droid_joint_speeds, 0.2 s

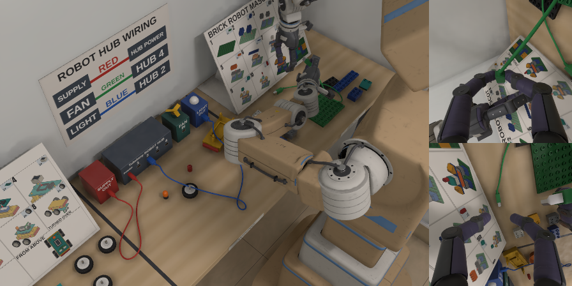R joints 115 11 -128 75 -63 31 -2, 472 -202 135, -2 1 -100, -91 42 2, 30, tips 0 -24 146, 0 23 147. L joints 72 -1 -107 94 11 -37 56, 388 -217 172, 45 -85 -26, 18 37 -91, 8, tips 0 12 145, 0 -12 146. Torso joints 486. Base. Camera -92 805 1152, 40 -47 -78, -76 -65 -1

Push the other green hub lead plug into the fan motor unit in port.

[-0.36, -0.45, -0.02, -0.50, -0.26, -0.14, -1.16, 0.76, 0.000, 0.000, 0.000, 0.000, 0.000, 0.000, -0.07, -0.03, -0.08, 0.05, 0.13, -0.08, -0.10, 1.00, 0.000, 0.000, 0.000, 0.000, 0.000, 0.000, 0.011, 0.000, 0.000, 0.00]
